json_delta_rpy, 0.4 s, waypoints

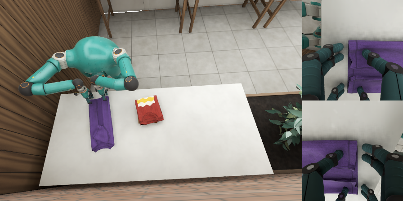R 330 -64 824, 6 1 -100, -98 -18 -7, 36, tips 0 -27 146, 12 26 147, -12 26 147. L 307 57 823, 5 -1 -100, 98 18 5, 36, tips 0 27 146, 12 -26 147, -12 -26 147. Base. Camera 915 465 1963, -43 -2 -90, 4 100 -4

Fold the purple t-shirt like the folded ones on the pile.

{"right": {"position": {"x": -0.1, "y": 0.2, "z": -7.1}, "rotation": {"roll": 0.2, "pitch": -0.4, "yaw": 0.0}, "thumb": {"thumb_x": 0.0, "thumb_y": -0.1, "thumb_z": 0.0}, "index": {"index_x": 0.0, "index_y": 0.1, "index_z": 0.0}, "middle": {"middle_x": 0.0, "middle_y": 0.1, "middle_z": 0.0}}, "left": {"position": {"x": 0.2, "y": -0.1, "z": -6.0}, "thumb": {"thumb_x": 0.0, "thumb_y": -0.8, "thumb_z": -0.1}, "index": {"index_x": 0.0, "index_y": -0.1, "index_z": 0.0}, "middle": {"middle_x": 0.0, "middle_y": -0.1, "middle_z": 0.0}}, "base": {"forward": 0.3, "left": -0.1, "turn_left": 0.0}}
